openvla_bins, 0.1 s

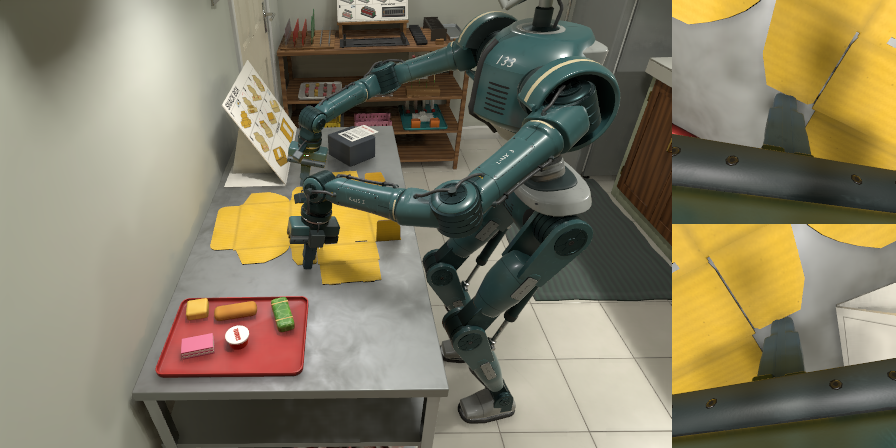R -98 -129 1417, -16 78 61, -98 -18 -2, 0. L -68 93 1105, -17 83 53, 96 0 30, 0. Base. Camera 1533, -4 -81 -58

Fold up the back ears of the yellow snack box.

128 126 126 128 128 128 0 128 125 127 128 128 128 0 128 128 128
